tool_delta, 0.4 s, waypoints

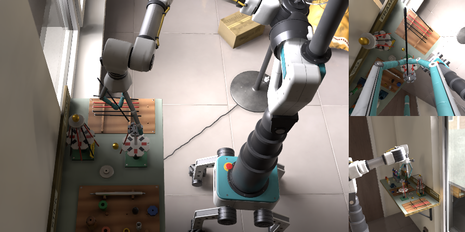R -113 1227 802, -4 100 5, 99 3 14, 80, tips 0 -7 200, 7 5 200, -108 63 186. Base. Camera 1493, 5 84 53, 100 -6 0

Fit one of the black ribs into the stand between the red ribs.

R491505509501501492485t500505498i496493497m500500500 B500500500
